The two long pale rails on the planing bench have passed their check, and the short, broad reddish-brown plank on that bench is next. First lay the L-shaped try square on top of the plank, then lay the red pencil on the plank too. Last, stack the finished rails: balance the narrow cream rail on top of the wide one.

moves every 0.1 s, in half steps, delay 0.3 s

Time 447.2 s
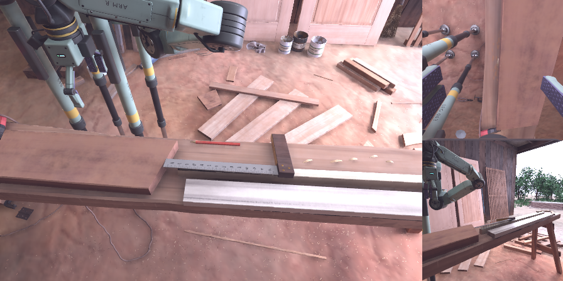C552 R423611377500600500493500400120e506581394

hold
R508502499
R520504498
R546508494498494502500
R570512492498484502493
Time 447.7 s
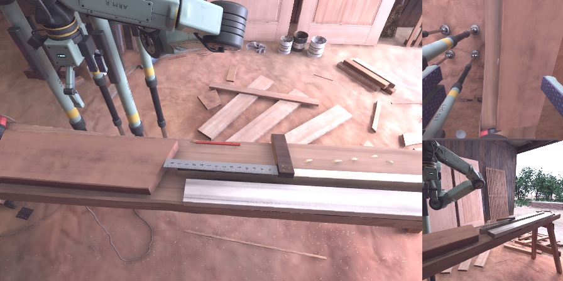C552 R423611377500600500493500400120e506581394

R587514489496474503500
R595516487497468505490
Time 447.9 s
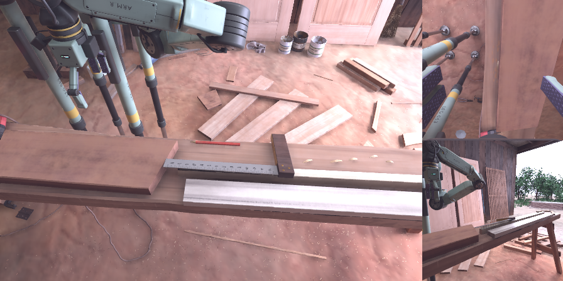C552 R426611377500600500493500400120e508581395

R600516488495464505500e574520584
R600516488495462505490e566508596
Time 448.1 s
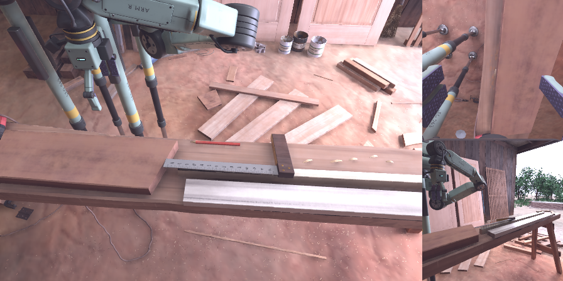C552 R434613376499600499500499400114e514584399

R597516487495462505500e557514591
R597518487497462505489
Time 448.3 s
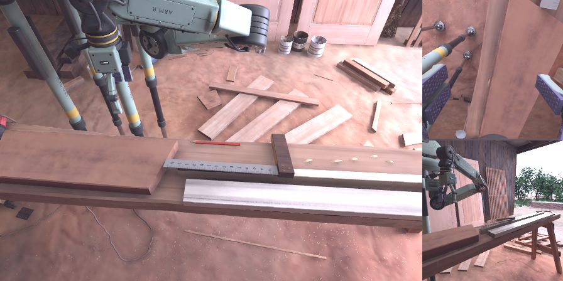C552 R445614375497600497513497401108e522587405

R597518487497462505500e540514588
R598516489495462505490e531502596
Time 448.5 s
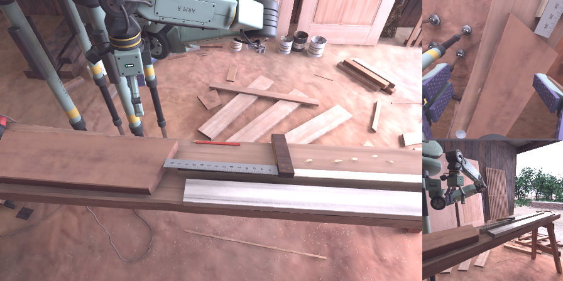C552 R455616373495600494527496404101e529589416

R601516488495462505500
R599516486495464505490
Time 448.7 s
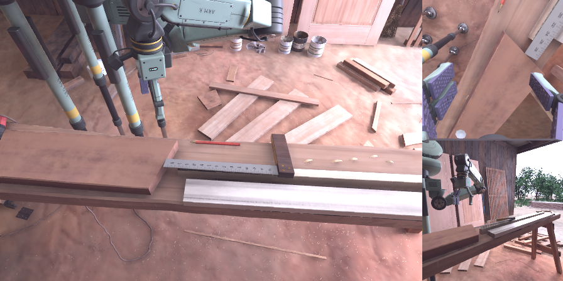C552 R465618372494600493540496408094e535591424

R599516486495462505500
R598516489494462503490
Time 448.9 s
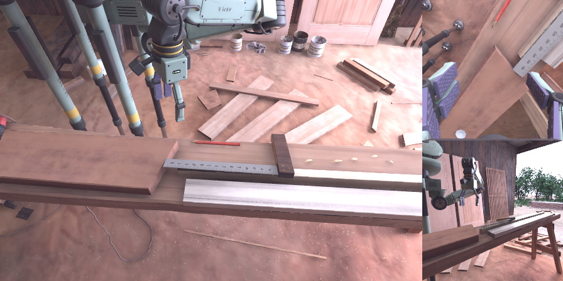C552 R476620371493599490552495415088e538592435

R597516487494462503500
R599518486495462505490
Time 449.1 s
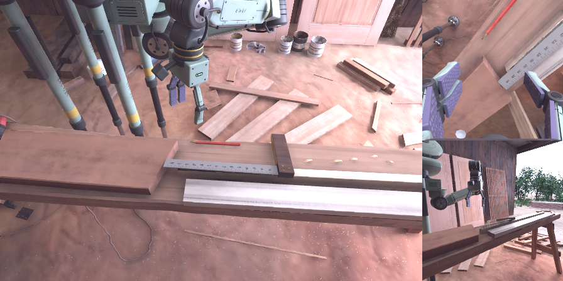C552 R486621369492599487563495423081e541595442

R599518486495462505500
R600516488495462505491
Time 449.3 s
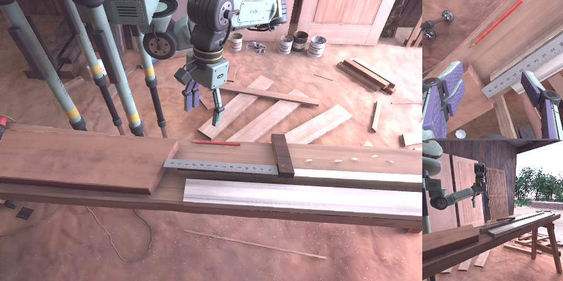C552 R496623368493598484573495432074e543597448

R597516487495462505500
R601518486495460505500
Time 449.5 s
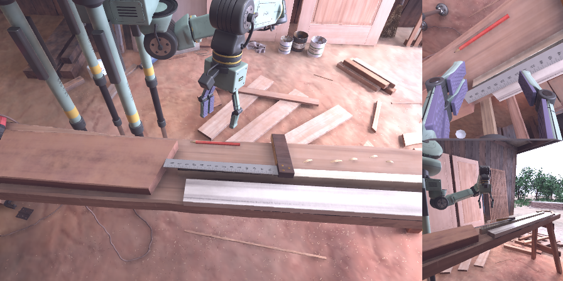C552 R507625367493598482582495443068e544600453

R599520486494462503500e504520520
R597522487494462503500e504524513
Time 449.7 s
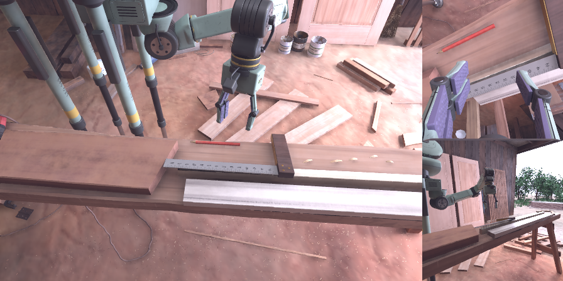C552 R517627365493598479589496455062e544602457

R591528484494466503500e504522509
R582538481496472503500
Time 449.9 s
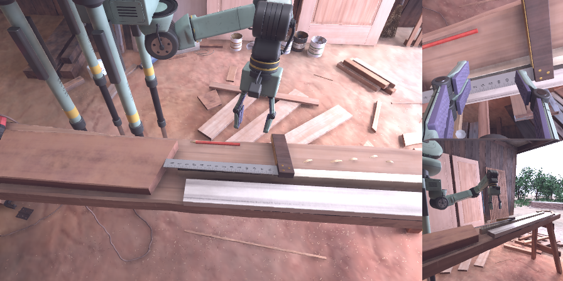C552 R528629364494597476595498468062e544603460

R558540484498482502500
R530536487498492500500
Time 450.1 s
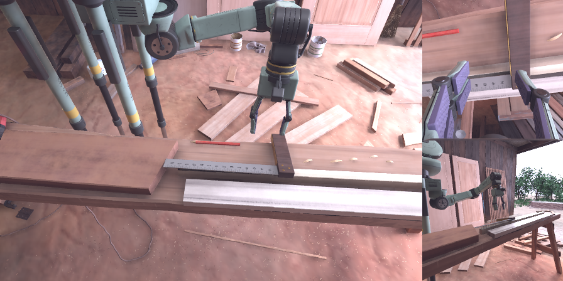C552 R538631363496596474598499482062e545606462

R506522491
hold
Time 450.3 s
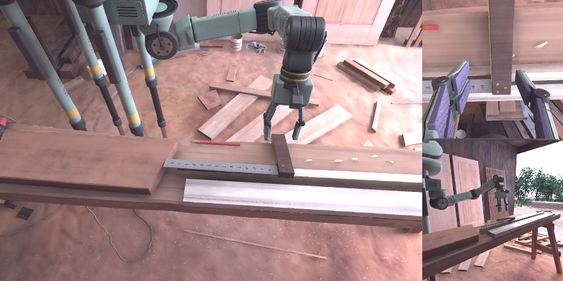C552 R546635361497596473600500491062e545608462

hold
hold
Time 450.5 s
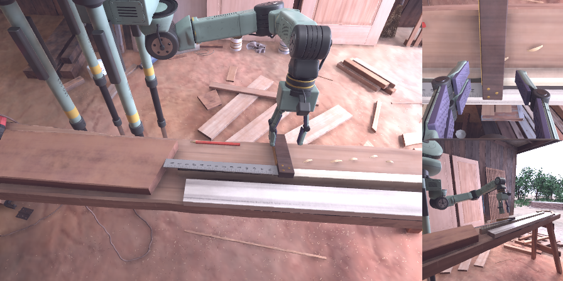C552 R548639360497596472600501492062e546610462

hold
R500502500
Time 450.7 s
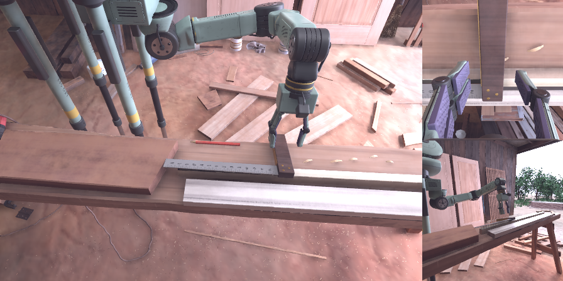C552 R548639359498596472600500492062e546611461

R500508498
R499518494
R498534490
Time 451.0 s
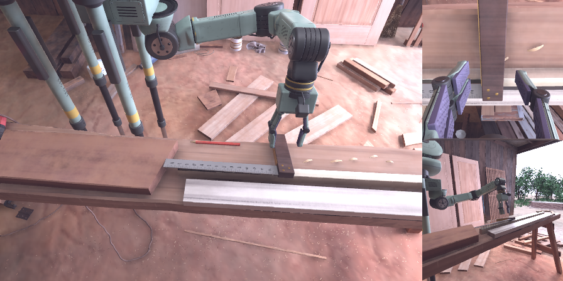C552 R548639359498596472600500492062e546611461

R500546488
R500542488
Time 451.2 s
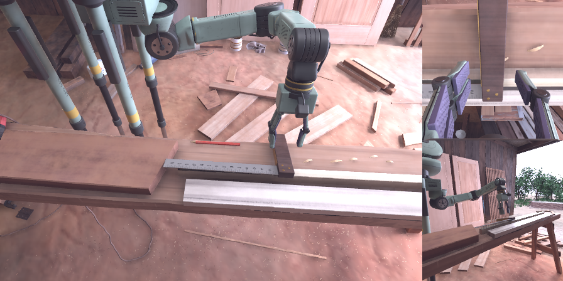C552 R548640359498596472600500492062e546611462

R500530490
R499520494
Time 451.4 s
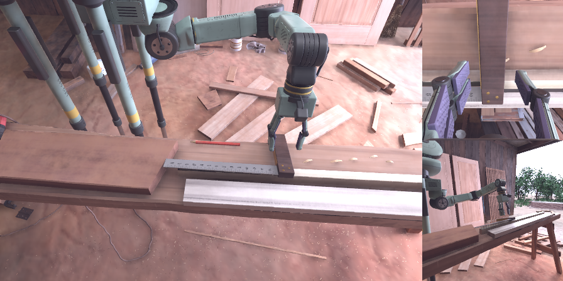C552 R548643358498596472600500492062e546612461

R499516496
R500510498
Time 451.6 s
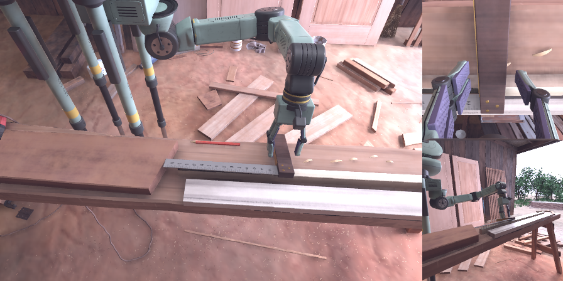C552 R548648357498596472600500492062e546615460

hold
hold
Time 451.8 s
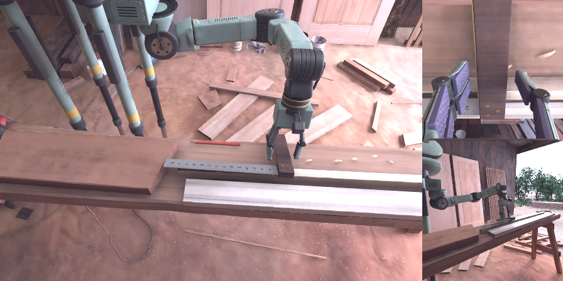C552 R548650356498596472600500492062e546616460

hold
R500500500500500500466
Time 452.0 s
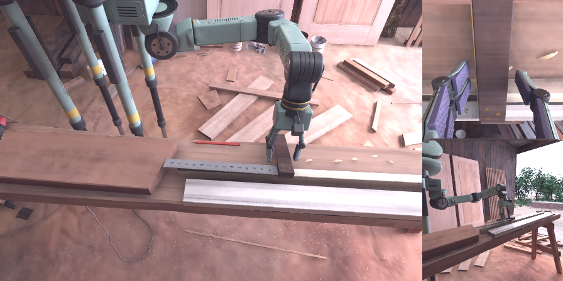C552 R548651356498596472600500492062e546616460

hold
hold
hold
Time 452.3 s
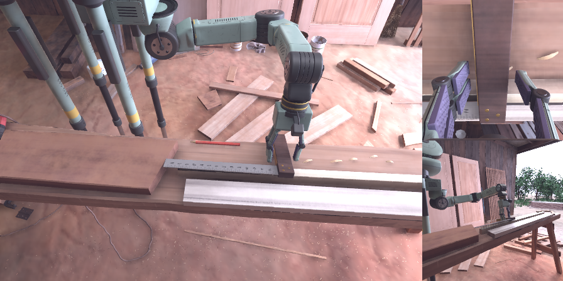C552 R548651356498596472600500492062e546616460

hold
hold
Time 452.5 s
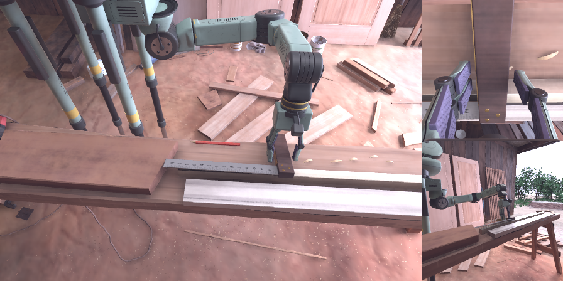C552 R548651356498596472600500492055e546616460

hold
hold
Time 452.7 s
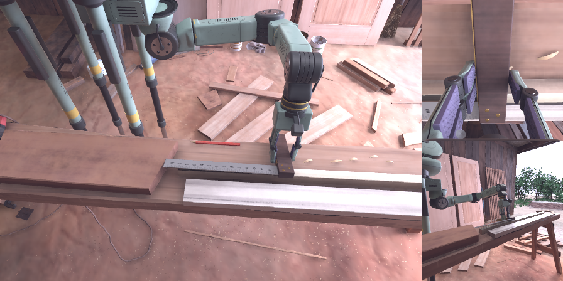C552 R548651356498596472600500492040e546616460

R500492500
R500482500
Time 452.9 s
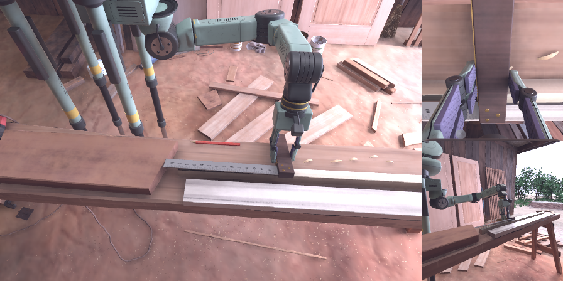C552 R548651356498596472600500492040e546616460

R500462500
R500442500
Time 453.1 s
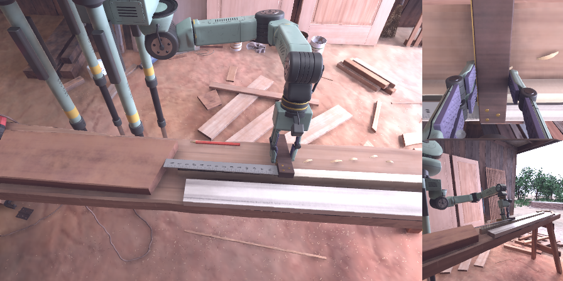C552 R548651356498596472600500492040e546616460

R500434500
R498450500
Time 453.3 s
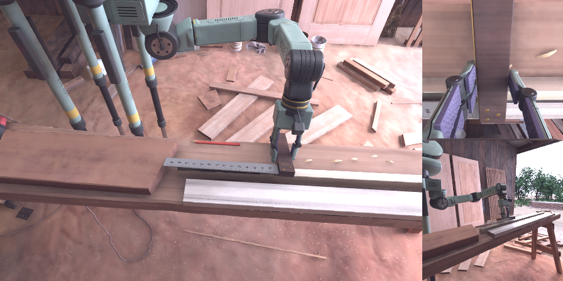C552 R548649356498596472600500492040e546615460

R500470500
hold
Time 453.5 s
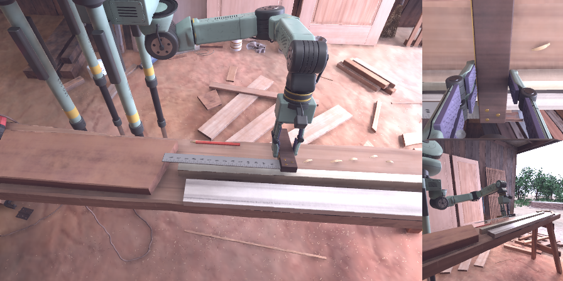C552 R548643356498596472600500492040e546612459

hold
hold
